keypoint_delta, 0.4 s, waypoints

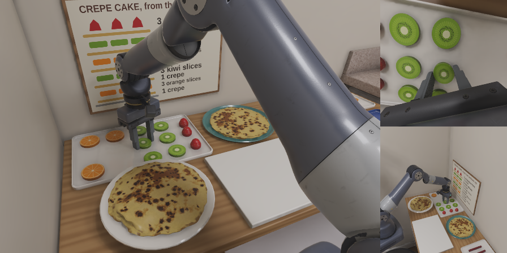R -138 418 585, 1 100 0, -66 0 -75, 43. Base. Camera 437, 0 53 85, 100 1 0

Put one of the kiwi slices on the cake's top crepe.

R500496500497500498503500504 B500500500
